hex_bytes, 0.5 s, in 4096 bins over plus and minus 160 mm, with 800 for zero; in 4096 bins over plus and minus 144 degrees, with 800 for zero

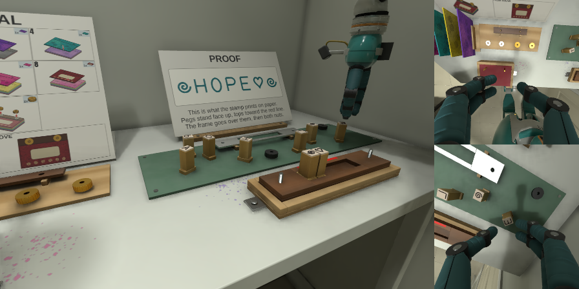R 290 107 465, -1 100 0, 58 1 81, 30, tips 0 -24 145, 12 23 147, -12 23 147. L -265 -68 153, 0 100 0, 91 0 42, 34, tips 0 26 145, 12 -25 146, -12 -25 146. Base. Camera 989, 0 38 92, 100 0 0

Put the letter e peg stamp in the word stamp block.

7FE81A81C7FE804807C30800800800800800800800800800800800800800800800BA7800800800800800800800800800800800800
